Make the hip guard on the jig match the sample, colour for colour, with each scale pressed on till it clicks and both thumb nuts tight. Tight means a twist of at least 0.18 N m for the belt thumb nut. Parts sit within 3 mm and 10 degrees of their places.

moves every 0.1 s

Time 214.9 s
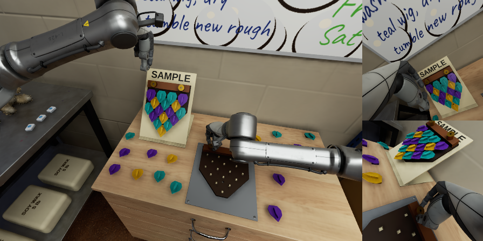C544 R530649365500600499464501593008t516534634i519568635m507547569r489545562e618590300 L471570381500600500493500400005t517465622i519434624m507453580r489456571e392552324

R499499499501506500500t505535484i504466484m500501498r499501499
R499499499500503500500t505536484m500501499r499501499
Rt505536484
Rt505535484
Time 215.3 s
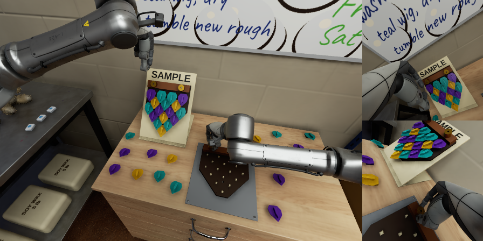C544 R530649365500600499468501595008t516534634i518568635m507548568r488546560e617591300 L471570381500600500493500400005t517465622i519434624m507453580r489456571e392552324

Rt505536484
Rt504528490i503474490
R499499499500499500500t501510497i500491497e500496502
R499499499500497500500t500499500i499500500
Ri499501500
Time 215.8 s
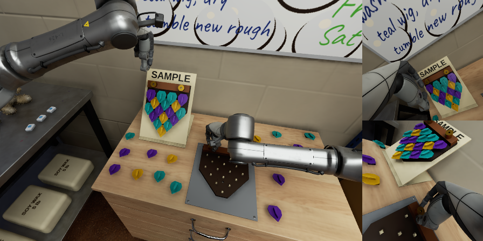C544 R530649365501600499466501594011t515531634i518569635m507548568r488546560e617590300 L471570381500600500493500400005t517465622i519434624m507453580r489456571e392553324

R500499499500499500500i500501500
Rt500500499
Rt500498500i500502500
Rt500497500i500504500
Rt500497500
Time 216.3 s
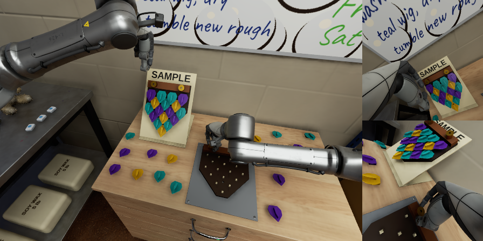C544 R530649365500600499465501594015t515529634i519572636m507548568r488546560e618590300 L471570381500600500493500400005t517465622i519434624m507453580r489456571e392553324

Rt500497500i499502500m500499504r500499503
Ri498500500m500499506r500499506
Rm500500506
Rm500500507r501499506
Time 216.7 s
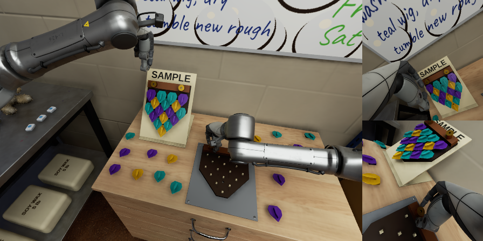C544 R530649365500600499465501594018t515527634i517574636m507547573r488545565e618590300 L471570381500600500493500400005t517465622i519434624m507453580r489456571e392553324

R500499499500498500500t500502500i499498500m500500507r501498506
R500499498501487500500t501505500i499495500
R500498497501478501500t501509500i499494500
R500497497500484501500t501509500i500494500
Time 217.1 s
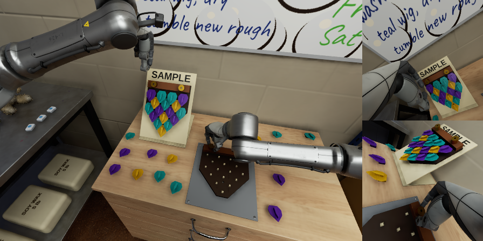C544 R530649365500600500449500586012t515531634i516571636m507547580r489543571e620587300 L471570381500600500493500400005t517465622i519434624m507453580r489456571e393553324

Rt500503500i500498499
R499499499500500500500t501510497i503484495m500500499r500500499
R499499499500503500500t502522491i505470489m500500496r500500497
R500499498500506500500t504534485i508462483
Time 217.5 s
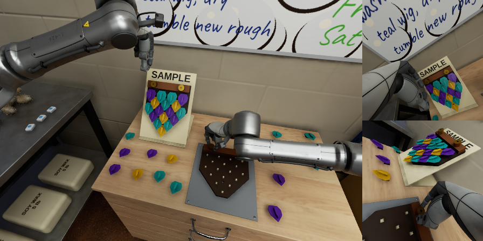C544 R530649365500600500447500585009t516533634i516570636m507548579r489543570e620586300 L471570381500600500493500400005t517465622i519434624m507453580r489456571e392553324

R500499498500509500500t503533485i507464483m500500497r500500497
R499498498500512500500t503533485i507463483m500500497r500500497
R499498498501513500500t503533485m500500497r500500497
R500499498501512500500t504533486m500500497r500500497
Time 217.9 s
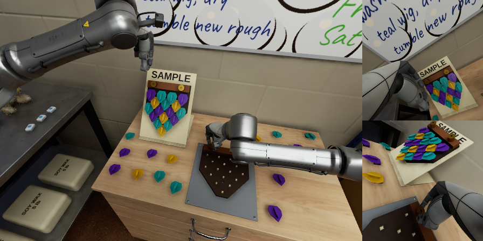C544 R530649365500600500462500592008t516534634i517569636m507548574r489543566e618590299 L471570381500600500493500400005t517465622i519434624m507453580r489456571e392552323

R500499498500511500500t503533485m500500497r500501497e493506503
R500499498500509500500t504533486m500500497r500501497
R500499498500506500500t504533485m500500497r500501497
Rt504533485m500500497r500501498
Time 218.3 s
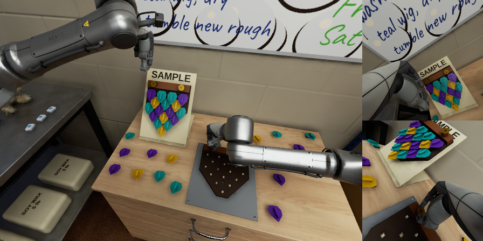C544 R530649365499600500474500597008t516534634i518569636m507548571r489544562e617592299 L471570381500600500493500400005t517465622i519434624m507453580r489456571e393552323

R499499498500502499500t504533485m500501497
Rt504533485r500502499
Rt504533485
R500499498500500500500t503526490i504472489
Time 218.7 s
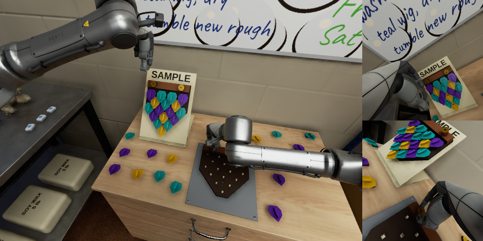C544 R530649365500600500475500597008t516534634i518569636m507549568r489546561e616593300 L471570381500600500493500400005t517465622i519434624m507453580r489456571e392552324

R500499498500498500500t501509497i501490497r500499500
R500499498500497500500t500499500i500501500r500499501
hold
Rt500499500
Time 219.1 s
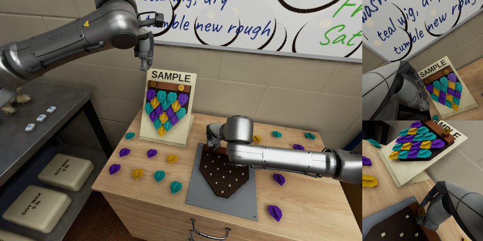C544 R530649365500600500472500596011t516532634i517572636m507549568r489546561e617592300 L471570381500600500493500400005t517465622i519434624m507453580r489456571e392552324

Ri500499500
Rt499497500i500501500
Rt499495500i500504499m500499504r500499503
Ri499504499m500498507r500499506
Rm500498508r500498507
Ri499500500m499499507r500499506
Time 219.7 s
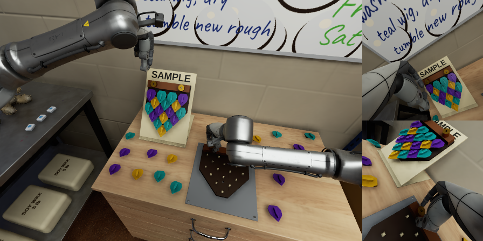C544 R530649365500600500472500596017t515527634i517576635m507547574r490544567e617592300 L471570381500600500493500400005t517465622i519434624m507453580r489456571e392552324

Ri500498500m499500505r500499504
Ri500498500
Rm500501502
Rm500501502r500500501
hold
R499499500
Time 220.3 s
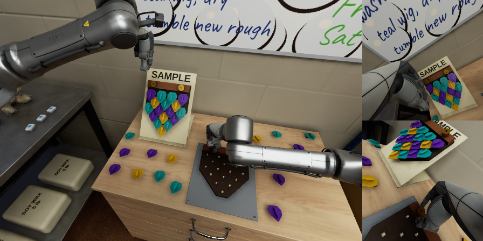C544 R530649365500600500472500596017t515527634i517574635m507547580r490543571e617592300 L471570381500600500493500400005t517465622i519434624m507453580r489456571e393552324

hold
R500499499
hold
hold
R500500499499486500500t500502500i499497500
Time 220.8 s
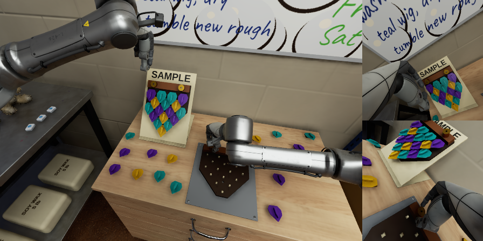C544 R530649365500600500469500595017t515527634i517574635m507547580r490543571e617592300 L471570381500600500493500400005t517465622i519434624m507453580r489456571e393552324

R500501499499475500500t501505500i500494500
R501500499500482501500t501508501i500491500
R501499499t500501500i501497499
R500499499500500500500t500510497i502487496m500500498r500501498
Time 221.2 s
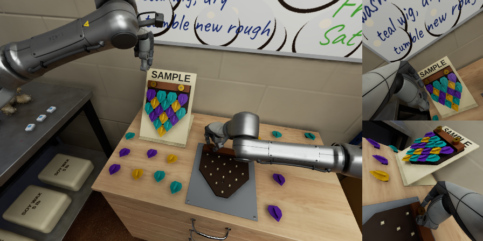C544 R530649365500600500450500587012t515531634i516572636m507547580r490543571e620587300 L471570381500600500493500400005t517465622i519434624m507453580r489456571e392552324

R500499499500502500500t502522491i505475490m500500496r500500497
R500499498500504500500t503532486i506465484r500500497
R500498498500506500500t503531487i506466485m500500497r500500497
R499497498500507500500t503531487i506464484m500500497r500500497
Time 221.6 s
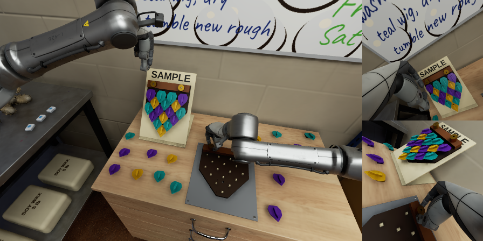C544 R530649365500600500457500590008t516535633i517570635m507547576r490544567e619589299 L471570381500600500493500400005t517465622i519434624m507453580r489456571e392552323

R498497498500508500500t503530487m500500497r500500497e495503503
R498497499500508500500t503530487m500500497r500500497
R498497499500507500500t503531487i506466485m500500497r500501497
R499497498500505500500t503532486i506467485m500500497r500501497
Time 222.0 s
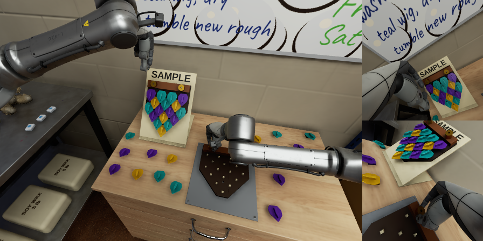C544 R530649365500600500467500594008t516534633i517569635m507547572r490544564e618591299 L471570381500600500493500400005t517465622i519434624m507453580r489456571e392552323

R499498498500503500500t503532486m500500497r500501497
Rt503532487m500500497
Rt503531487m500501497r499501498
Rt503531487
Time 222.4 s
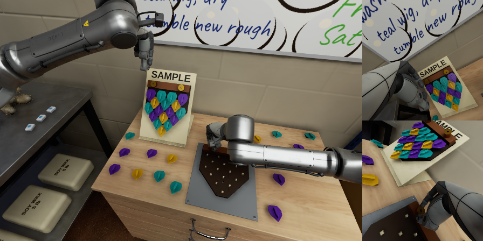C544 R530649365500600500469500595008t516534633i518569635m507548568r489545560e617591299 L471570381500600500493500400005t517465622i519434624m507453580r489456571e392552323

Rt503531487r500502499
Rt504531487
Rt504532486r500501500
R500499499t504532486
Rt504531487
Rt504531487
Rt504531487
Rt503527489i504472488
Rt501512496i501488496
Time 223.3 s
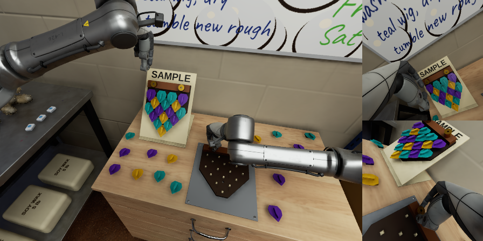C544 R530649365500600500469500595009t516534633i516569635m507548568r489547560e617591299 L471570381500600500493500400005t517465622i519434624m507453580r489456571e392552324

Rt500499500i501500500
Ri501501500
Ri501501500
Rt500500499
Rt500498500i501501500
Rt500497500i501502500
Ri500502500
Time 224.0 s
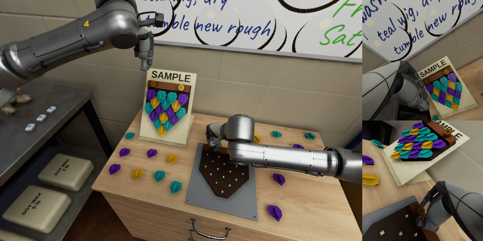C544 R530649365500600500469500595015t515530633i518573635m507548568r489547560e617591300 L471570381500600500493500400005t517465622i519434624m507453580r489456571e393552324

Rt499497500m500499503r500499502
Ri499500500m500499506r500498506
Rt500499501i499500500m500500506r501497507
Ri499500500m500500507r500498507
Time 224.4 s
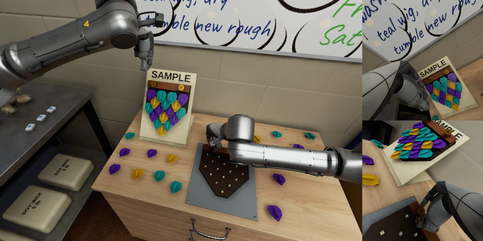C544 R530649365500600500469500595017t515527634i517574635m507548573r489544566e617591300 L471570381500600500493500400005t517465622i519434624m507453580r489456571e393552324

Rt500500501m500500506r500499505
Ri499500500m500499504
Rm500500502r500500502
Rm500500502
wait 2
